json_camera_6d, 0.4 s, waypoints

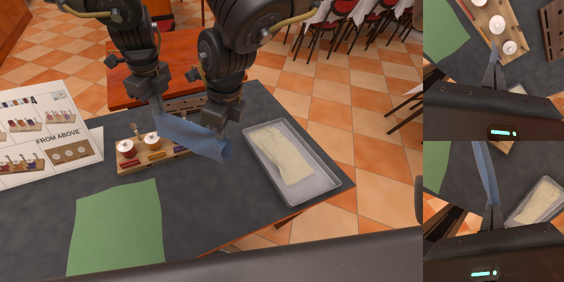R 23 -17 444, 0 61 80, 45 -71 54, 2. L -151 -89 500, 0 61 79, 46 -71 54, 2. Base. Head -7 53. Camera 586, 0 -61 -80
{"right": {"position": [0.023, -0.017, 0.444], "rotation": [-0.892, -0.361, 0.271, 0.452, -0.709, 0.541], "gripper": 0.002}, "left": {"position": [-0.151, -0.089, 0.500], "rotation": [-0.888, -0.364, 0.280, 0.459, -0.706, 0.539], "gripper": 0.002}, "base": [0.000, 0.000, 0.000], "head": [-0.121, 0.919]}

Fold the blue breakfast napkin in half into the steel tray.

{"right": {"position": [0.023, -0.017, 0.444], "rotation": [-0.892, -0.361, 0.272, 0.452, -0.709, 0.541], "gripper": 0.003}, "left": {"position": [-0.151, -0.090, 0.500], "rotation": [-0.890, -0.360, 0.279, 0.456, -0.708, 0.539], "gripper": 0.003}, "base": [0.000, 0.000, -0.034], "head": [-0.122, 0.919]}
